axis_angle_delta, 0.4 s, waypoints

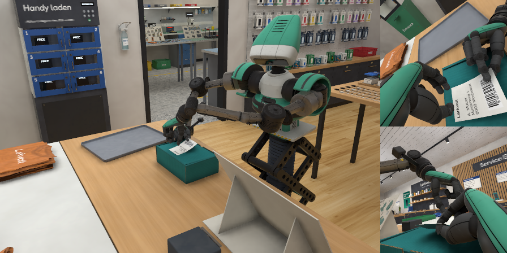R 537 -103 117, 31 92 -24, 67 -3 74, 0, tips 14 38 124, 17 48 124, 6 45 63, -10 43 56, -22 42 51. L 620 -77 141, 1 -5 -100, -24 97 -5, 24, tips 15 -27 124, 23 -66 125, 6 -67 125, -10 -40 66, -21 -39 59. Base. Camera 1308 1048 706, -53 -77 -35, -82 57 -2

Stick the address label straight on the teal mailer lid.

right position: 0.0 0.0 0.0; thumb: 0.5 0.9 -0.3; index: 0.1 -0.6 -0.2; middle: 0.0 0.0 0.0; ring: 0.0 0.0 0.0; little: 0.0 0.0 0.0
left position: 0.3 -2.0 -3.5; rotation: -0.98 -0.18 0.04 1.0; gripper: 2.4; thumb: 0.0 0.0 0.0; index: 0.0 0.0 0.0; middle: 0.0 0.1 0.0; ring: 0.0 0.0 0.0; little: 0.0 0.0 0.0
base: 0.0 0.0 0.0
